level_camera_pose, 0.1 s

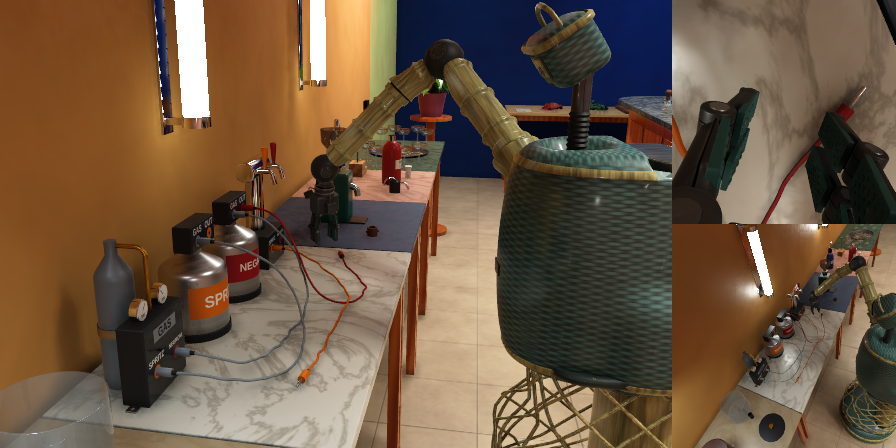R -41 631 2053, -2 99 14, 87 -6 50, 50. Base. Camera 722, 0 28 96, 100 0 0
R490658763498599514587494550050 B500500500

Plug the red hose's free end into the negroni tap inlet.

R496660766498599513593497536050
